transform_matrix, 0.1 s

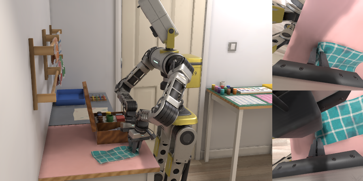R 258 75 20, 4 28 -96, 98 17 9, 2. L 247 137 15, 16 -16 -97, 93 36 9, 11. Base. Camera 572 1535 716, -22 -94 -25, -98 22 2
right matrix: -0.188 0.982 0.036 0.258 0.944 0.170 0.283 0.075 0.271 0.087 -0.959 0.020; gripper: 0.002
left matrix: -0.334 0.930 0.156 0.247 0.920 0.357 -0.160 0.137 -0.204 0.090 -0.975 0.015; gripper: 0.011
base: 0.000 0.000 0.000

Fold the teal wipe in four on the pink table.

right gripper: 0.000
left matrix: -0.331 0.929 0.167 0.249 0.920 0.358 -0.163 0.138 -0.211 0.100 -0.972 0.013; gripper: 0.005
